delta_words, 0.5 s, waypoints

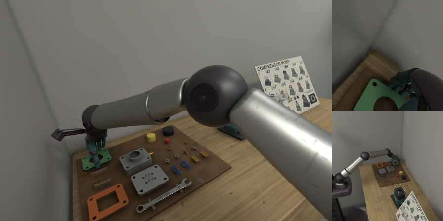R -309 390 498, -8 100 -5, -54 0 84, 82, tips 15 -2 125, 21 95 126, 4 95 125, -13 94 121, -28 93 107. Base. Camera 417, -3 40 92, 100 9 0

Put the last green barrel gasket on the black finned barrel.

R left 1 up 14 close 16t500504500i500498500m500500501r500498500l500499500 B500500500
